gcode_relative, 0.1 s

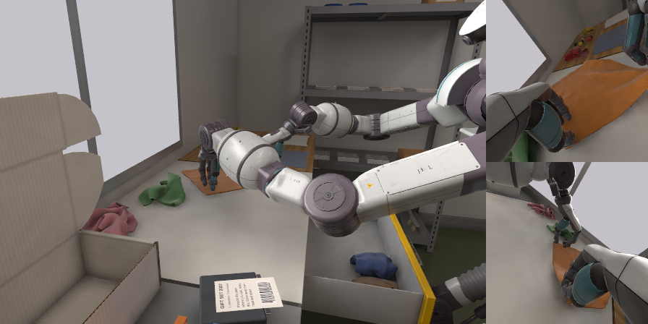R 743 -247 870, 10 3 -99, 95 29 11, 0, tips 22 55 150, 30 67 153, 6 68 153. L 932 -117 837, 3 -4 -100, -61 79 -5, 24, tips 21 -36 153, 30 -80 154, 6 -80 154. Base. Camera 572 897 1273, 22 -93 -31, -97 -23 1

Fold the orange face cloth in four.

T2 G91 G1 X0.0 Y0.1 Z-4.7
